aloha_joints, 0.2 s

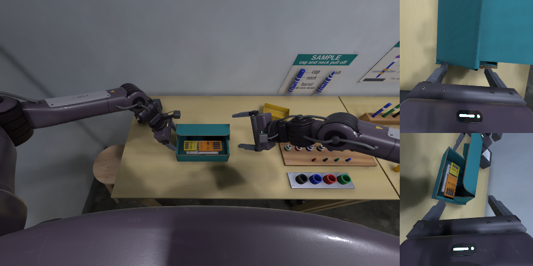R joints 84 79 -112 127 -20 -5 7, 442 -144 1020, 44 61 -66, 70 23 67, 105. L joints 76 40 -104 87 -51 5 46, 487 112 885, 0 -36 -93, -100 0 0, 90. Torso joints 829. Base. Head 0 58. Camera 117 0 1525, 53 0 -85, 0 -100 0
[1.323, 0.691, -1.811, 1.522, -0.895, 0.085, 0.805, 0.82, 1.467, 1.375, -1.948, 2.216, -0.356, -0.079, 0.127, 0.95, 0.829, 0.000, 0.000, 0.000, 0.001, 1.013]

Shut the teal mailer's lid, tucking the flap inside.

[1.301, 0.663, -1.828, 1.489, -0.883, 0.066, 0.801, 0.82, 1.529, 1.274, -1.897, 2.223, -0.563, -0.187, 0.358, 0.95, 0.827, 0.000, 0.000, 0.000, 0.001, 1.013]
